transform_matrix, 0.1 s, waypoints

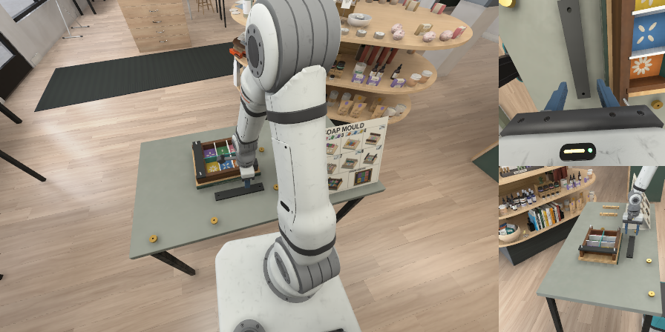R 412 76 908, 0 0 -100, 100 1 0, 53. Base. Camera -4 136 1563, 59 -11 -80, -18 -98 0
matrix: -0.009 1.000 0.005 0.412 1.000 0.009 0.001 0.076 0.001 0.005 -1.000 0.908; gripper: 0.053
base: 0.000 0.000 0.000

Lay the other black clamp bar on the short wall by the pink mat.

matrix: -0.061 0.998 0.004 0.406 0.998 0.061 0.001 0.068 0.001 0.004 -1.000 0.892
